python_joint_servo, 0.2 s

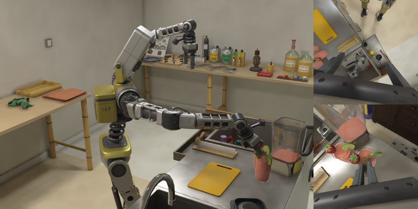R joints 102 66 -108 60 -71 52 -18, 589 -521 158, 57 8 -82, 14 -99 0, 9. L joints 150 -9 -128 47 -19 107 -136, 403 -24 467, 0 0 -100, 0 100 0, 110. Torso joints 474. Base. Camera -178 -1889 956, 19 92 -35, 98 -21 -2
right.servo_j([1.772, 1.150, -1.893, 1.056, -1.244, 0.900, -0.319])
right.gripper.move(0.009)
left.servo_j([2.625, -0.154, -2.241, 0.819, -0.323, 1.861, -2.367])
left.gripper.move(0.110)
torso.move(0.474)
base.move(0.000, 0.000, 0.000)

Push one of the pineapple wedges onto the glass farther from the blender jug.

right.servo_j([1.767, 1.149, -1.893, 1.055, -1.243, 0.896, -0.321])
